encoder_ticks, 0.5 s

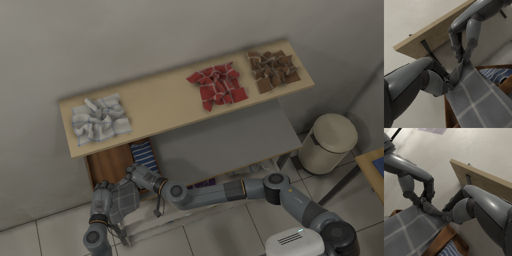R joints 61 6 -78 72 -25 -39 93, 582 299 152, 52 42 -74, 57 47 67, 0, tips 16 38 125, 24 51 125, 6 51 126, -13 48 121. L joints -15 57 -3 99 -30 14 83, 572 381 118, 64 -23 -74, -70 23 -67, 0, tips 17 -43 122, 24 -58 125, 6 -56 124, -13 -50 121. Torso joints 574. Base. Camera 18 291 1501, 44 -19 -88, -34 -94 3
2744,2112,1160,2870,1768,1604,3102,0,16,38,125,24,51,125,6,51,126,-13,48,121,1881,2699,2009,3172,1705,2205,2996,0,17,-43,122,24,-58,125,6,-56,124,-13,-50,121,574,0,0,2048

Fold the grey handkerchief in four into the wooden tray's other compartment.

2759,2069,1184,2719,1721,1708,3155,0,19,63,115,23,36,119,6,42,121,-13,48,121,1986,2693,1944,3084,1715,2210,2988,0,18,-51,119,23,-49,122,6,-53,123,-13,-51,121,575,0,0,2048
